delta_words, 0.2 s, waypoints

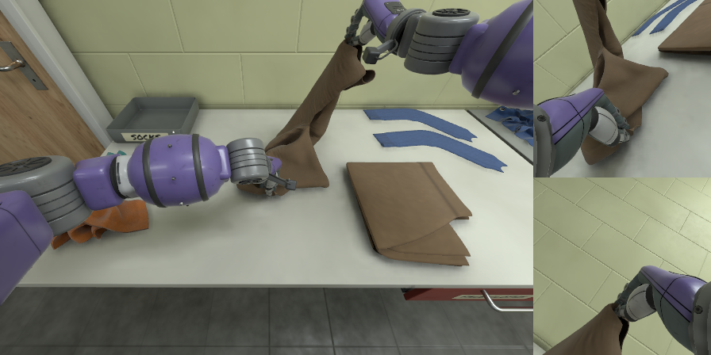R 198 138 558, -13 64 75, -11 -77 63, 0, tips 16 39 125, 22 53 126, 10 55 127, -12 47 121. L 11 445 357, 0 100 0, -30 0 -95, 0, tips 14 -37 125, 21 -50 126, 3 -49 127, -12 -47 122. Base. Head 0 48. Camera 1268, 0 74 67, 100 0 0

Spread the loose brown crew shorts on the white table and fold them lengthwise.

R up 1t505542476i497476487m496485492r500500500 L up 16t507458476i497525487m503515492r500500500 B500500500
